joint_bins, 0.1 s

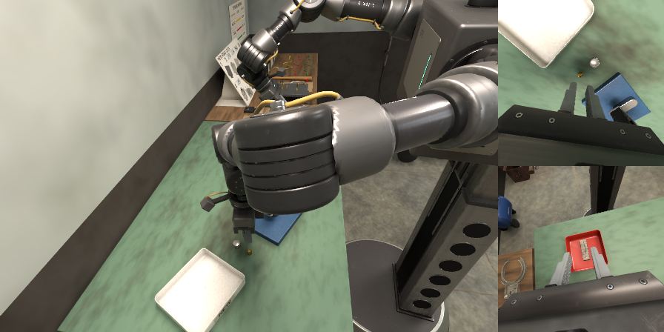R joints 106 -4 -146 69 -70 70 138, 483 -153 181, -64 -8 -77, -12 99 0, 36. L joints 99 48 -122 109 -64 -2 -16, 473 355 86, 0 0 -100, 26 -96 0, 18. Torso joints 763. Camera 299 743 640, 29 -73 -62, -94 -32 -7

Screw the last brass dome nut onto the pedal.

128 128 128 128 128 128 128 84 122 128 129 124 131 127 139 42 128
